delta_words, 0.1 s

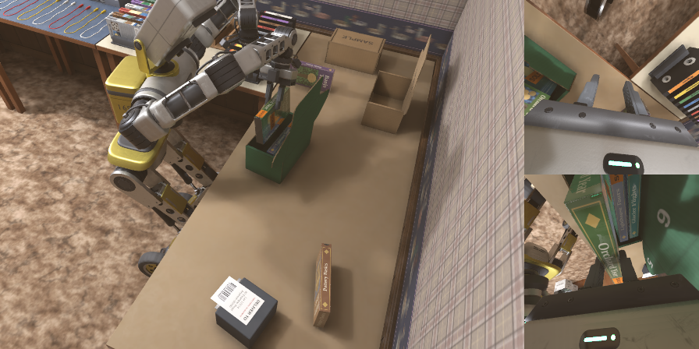R 68 779 989, -13 90 -42, 86 -11 -50, 27. L -12 792 1201, 4 99 13, -9 -13 99, 44. Base. Camera 1009, 3 75 66, 100 -4 0

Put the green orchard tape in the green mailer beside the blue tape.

R right 4 down 2 away 9 tipleft 1 close 8 L near 1 B500500500
